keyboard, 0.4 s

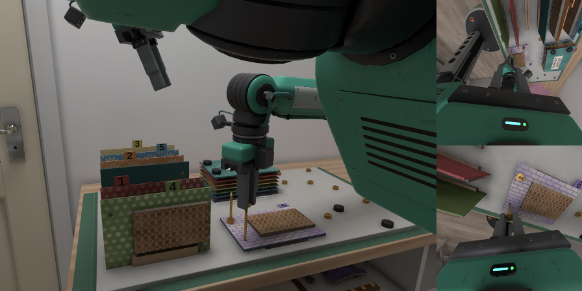R 61 262 565, 0 100 -1, 64 1 77, 16. L -99 35 552, 37 93 -2, 7 -1 100, 28. Base. Camera 1211, 1 26 97, 100 -2 0

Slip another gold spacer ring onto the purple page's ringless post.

R> f10 w1 x4
